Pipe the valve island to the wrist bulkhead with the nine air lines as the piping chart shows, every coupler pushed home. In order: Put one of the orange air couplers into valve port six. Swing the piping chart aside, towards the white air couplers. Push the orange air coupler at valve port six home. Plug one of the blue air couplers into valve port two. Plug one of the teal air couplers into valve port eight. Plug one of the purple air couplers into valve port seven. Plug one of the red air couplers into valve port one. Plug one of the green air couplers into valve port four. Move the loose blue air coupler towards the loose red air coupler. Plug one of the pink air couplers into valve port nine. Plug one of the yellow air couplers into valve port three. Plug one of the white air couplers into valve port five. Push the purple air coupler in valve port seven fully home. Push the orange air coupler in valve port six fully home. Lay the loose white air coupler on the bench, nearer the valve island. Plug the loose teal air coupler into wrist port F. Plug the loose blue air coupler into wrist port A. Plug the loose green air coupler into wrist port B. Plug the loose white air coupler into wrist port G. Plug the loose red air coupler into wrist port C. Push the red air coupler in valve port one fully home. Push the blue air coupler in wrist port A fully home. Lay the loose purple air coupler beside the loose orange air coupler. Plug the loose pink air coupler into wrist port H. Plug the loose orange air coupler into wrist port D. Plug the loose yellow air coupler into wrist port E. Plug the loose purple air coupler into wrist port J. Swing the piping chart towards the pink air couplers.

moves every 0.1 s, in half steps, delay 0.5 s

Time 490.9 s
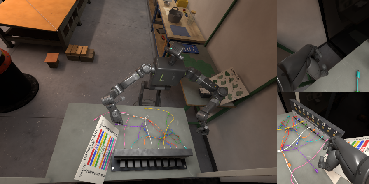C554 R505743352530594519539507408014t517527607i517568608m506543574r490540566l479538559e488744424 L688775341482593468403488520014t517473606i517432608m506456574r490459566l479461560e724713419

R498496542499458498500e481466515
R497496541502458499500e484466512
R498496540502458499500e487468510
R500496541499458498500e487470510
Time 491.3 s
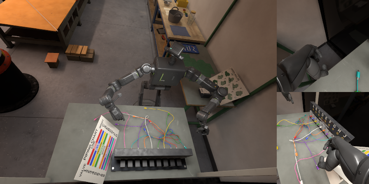C554 R504743360523594527563507423014t517527607i517568608m506543574r490540566l479538559e482737429 L688774341482593468403488520014t517473606i517432608m506456574r490459566l479461560e724712419

R500498541499458498500e489472512
R498502540502458499500e492474506
R498502540502458499500e492472506
R499504537499458498500e494476505
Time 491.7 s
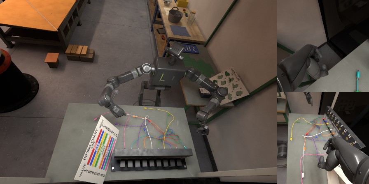C554 R502743368515594532583505444014t517527607i517568608m506543574r490540566l479538559e478730432 L688775341482593468403488520014t517473606i517432608m506456574r490459566l479461560e724713419

R500506536499458498500e494476505
R501510533502458499500e495474504
R499514531502458499500e495468504
R500518528500458500500e495464504
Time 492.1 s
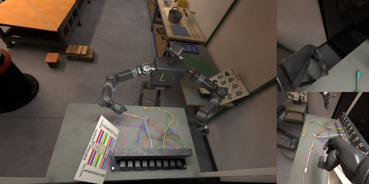C554 R502744375506593535595505470014t517527607i517568608m506543574r490540566l479538559e476725434 L688775341482593468403488520014t517473606i517432608m506456574r490459566l479461560e724713419

R500520526499458498500e497466502
R501524524502458499500e499468498
R502528522502458499500e502476493
R502534519500458500500e503480490
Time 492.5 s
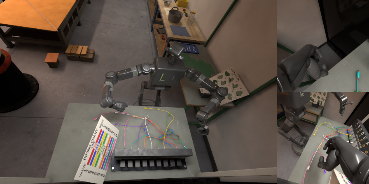C554 R501745382497593535600504498014t517527607i517568608m506543574r490540566l479538559e474720435 L688775341482593469403488520014t517473606i517432608m506456574r490459566l479461560e724713419

R502538516500458500500e504488489
R502542512502458499500e508498484
R502546509502458499500e510506477
R502550506502458499500
